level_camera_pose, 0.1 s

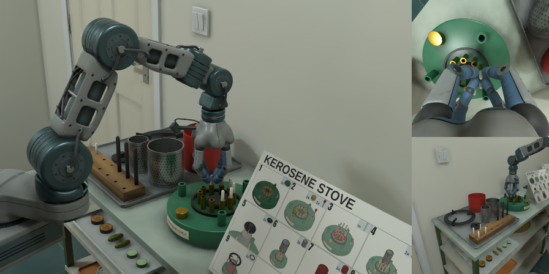R 26 633 1210, 0 100 0, 69 0 72, 15, tips 0 -17 157, 17 0 158, 0 17 157, -17 0 158. Camera 752, 1 40 92, 100 -2 0
R506658553500600500569500572015t500500500i500500500m500500500r500500500

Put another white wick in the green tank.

R506654553500600500569500572016
